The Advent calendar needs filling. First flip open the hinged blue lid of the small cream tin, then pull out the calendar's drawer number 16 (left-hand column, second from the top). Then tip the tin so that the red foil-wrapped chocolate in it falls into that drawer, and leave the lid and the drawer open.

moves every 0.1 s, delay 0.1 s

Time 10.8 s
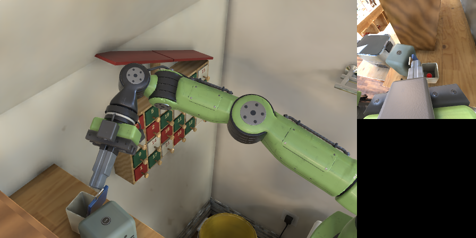C539 R461637365472550418405500532000e540620397

hold
R503499507500505499500
R503499515500509498500
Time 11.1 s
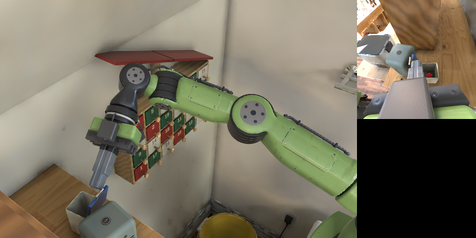C539 R461637365472550418405500532000e540620397

R504498525499514497500
R504500530499517496510
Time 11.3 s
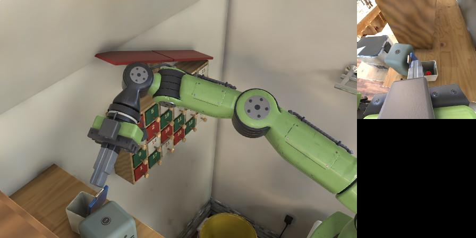C539 R462637368468551420408501538000e543618401

R506505530500519495507
R508511527500520495508
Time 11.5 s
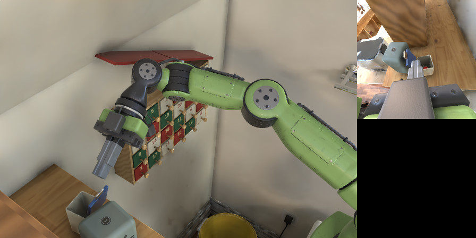C539 R462638376458552426415505552000e552612407

R510515526500520495500
R510516526500519495500
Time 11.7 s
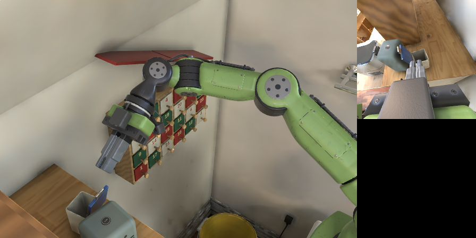C539 R463640380451553431421508561010e556610409

R510516526500519495503
R510516525500519495507e523489508
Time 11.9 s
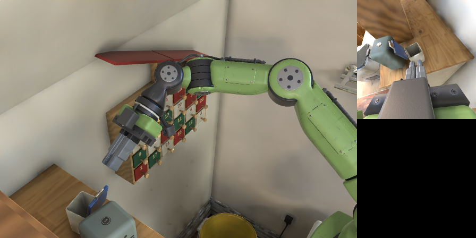C539 R465645387442555440433511574009e564604412

R511517526500519495500
R511516526500519495503
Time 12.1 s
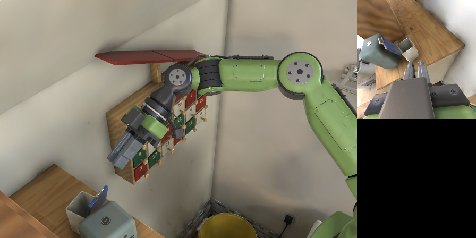C539 R467648392437557448445514582013e569602414

R511516526500519495500
R511517525500519495503
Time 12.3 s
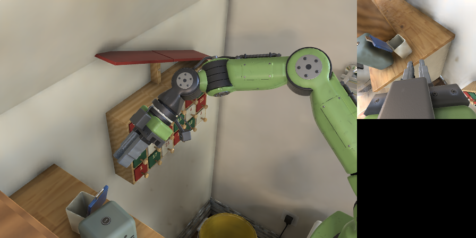C539 R468651397433559455454515588016e571601414

R511517526500519495500
R511517525500519495503
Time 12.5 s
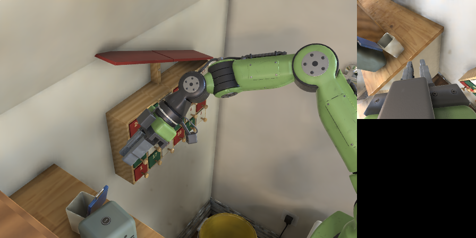C539 R471655402430562465468517593019e574599414

R511516526500519495500
R512516526500519495503
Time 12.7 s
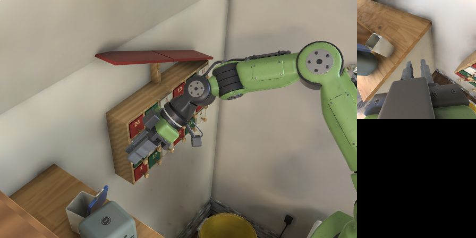C539 R473659408428564474482518597022e576598414

R512517526500519495500
R512517526500519495503
